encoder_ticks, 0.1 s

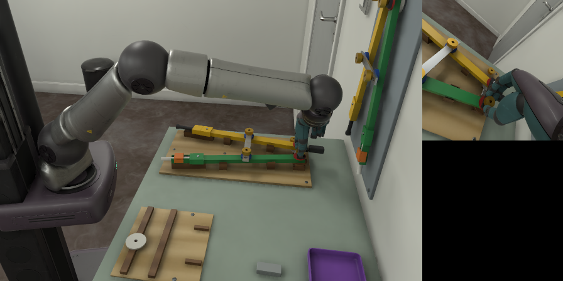R joints 30 48 32 58 14 72 -85, 651 -41 64, 0 0 -100, 30 95 0, 16, tips 16 31 124, 24 62 125, 6 62 125, -10 42 56, -22 41 51. Torso joints 492. Base. Camera 334 -785 593, 9 83 -54, 99 -12 -1
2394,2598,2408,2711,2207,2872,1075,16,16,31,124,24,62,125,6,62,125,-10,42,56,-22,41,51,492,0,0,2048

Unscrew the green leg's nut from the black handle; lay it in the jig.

2383,2644,2424,2636,2183,2971,1008,20,16,28,124,24,65,125,6,65,125,-11,42,57,-21,41,51,492,0,0,2048
